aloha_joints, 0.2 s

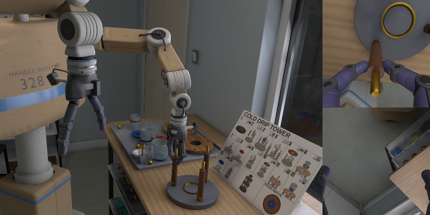R joints 125 22 -102 104 -84 31 80, 366 -184 398, 0 0 -100, 0 100 0, 126, tips 0 -74 146, 0 74 147. L joints 94 24 -127 80 -56 10 -70, 439 267 136, 0 0 -100, 79 -61 0, 15, tips 0 15 145, 0 -16 146. Torso joints 651. Base. Camera 751 -694 687, -35 88 -33, 92 38 5
[1.646, 0.412, -2.212, 1.394, -0.971, 0.167, -1.213, 0.12, 0.000, 0.015, 0.145, 0.000, -0.016, 0.146, 2.173, 0.391, -1.777, 1.815, -1.471, 0.540, 1.394, 1.00, 0.000, -0.074, 0.146, 0.000, 0.074, 0.147, 0.651, 0.000, 0.000, 0.000]

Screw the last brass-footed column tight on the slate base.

[1.649, 0.412, -2.211, 1.396, -0.975, 0.169, -1.213, 0.14, 0.000, 0.018, 0.146, 0.000, -0.019, 0.146, 2.173, 0.391, -1.777, 1.814, -1.470, 0.540, 1.393, 1.00, 0.000, -0.074, 0.146, 0.000, 0.074, 0.147, 0.651, 0.000, 0.000, 0.000]
